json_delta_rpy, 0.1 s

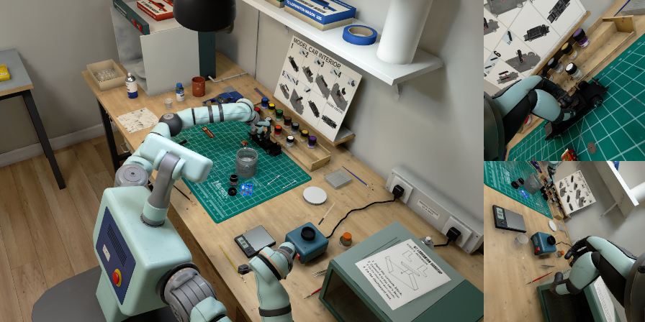R 392 -300 986, 27 -6 -96, 81 56 20, 19, tips 14 17 91, 14 62 92, 5 37 62. L 768 331 850, 5 -3 -100, -100 -5 -5, 13, tips 12 -27 104, 19 -52 106, 6 -52 105. Base. Camera -71 -731 1889, 43 62 -66, 84 -54 3

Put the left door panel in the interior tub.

{"right": {"position": {"x": -0.8, "y": -0.8, "z": 0.3}}, "base": {"forward": 0.0, "left": 0.0, "turn_left": 0.1}}
